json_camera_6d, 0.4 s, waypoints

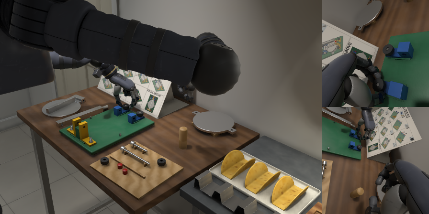R 74 -31 1109, -1 89 46, -31 -44 84, 14, tips 18 26 107, 18 67 108, 6 44 74, -10 40 66, -21 39 59. L -143 -8 1444, 0 89 46, -100 -3 6, 26, tips 15 -26 124, 24 -67 125, 6 -67 125, -10 -40 66, -21 -39 60. Base. Camera 699, 0 -89 -46
{"right": {"position": [0.074, -0.031, 1.109], "rotation": [-0.951, 0.134, -0.279, -0.310, -0.437, 0.845], "gripper": 0.014, "thumb": [0.018, 0.026, 0.107], "index": [0.018, 0.067, 0.108], "middle": [0.006, 0.044, 0.074], "ring": [-0.010, 0.040, 0.066], "little": [-0.021, 0.039, 0.059]}, "left": {"position": [-0.143, -0.008, 1.444], "rotation": [-0.068, 0.454, -0.888, -0.998, -0.034, 0.059], "gripper": 0.026, "thumb": [0.015, -0.026, 0.124], "index": [0.024, -0.067, 0.125], "middle": [0.006, -0.067, 0.125], "ring": [-0.010, -0.040, 0.066], "little": [-0.021, -0.039, 0.060]}, "base": [0.000, 0.000, 0.000]}

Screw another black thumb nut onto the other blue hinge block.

{"right": {"position": [0.074, -0.031, 1.109], "rotation": [-0.951, 0.134, -0.279, -0.310, -0.437, 0.844], "gripper": 0.014, "thumb": [0.017, 0.026, 0.107], "index": [0.018, 0.067, 0.108], "middle": [0.006, 0.044, 0.073], "ring": [-0.010, 0.040, 0.065], "little": [-0.021, 0.039, 0.059]}, "left": {"position": [-0.143, -0.008, 1.444], "rotation": [-0.068, 0.455, -0.888, -0.998, -0.034, 0.059], "gripper": 0.007, "thumb": [0.015, -0.028, 0.124], "index": [0.024, -0.063, 0.126], "middle": [0.006, -0.060, 0.125], "ring": [-0.010, -0.040, 0.066], "little": [-0.021, -0.039, 0.060]}, "base": [0.000, 0.000, 0.000]}
